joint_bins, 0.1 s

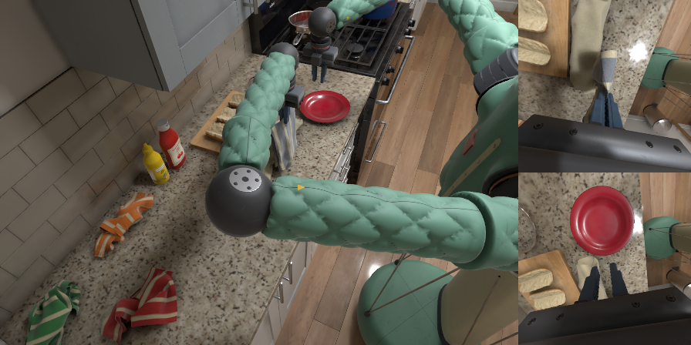R joints 118 69 -115 125 -81 86 -28, 614 -360 633, -1 0 -100, -99 15 1, 20. L joints 106 22 -98 108 102 -83 -14, 662 -88 660, 0 0 -100, -99 15 -1, 3. Torso joints 716. Base. Camera 411 681 1366, 27 -58 -76, -94 -33 -8

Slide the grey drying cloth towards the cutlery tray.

128 128 128 128 128 128 128 46 128 128 128 128 128 128 128 0 128 128 128 128
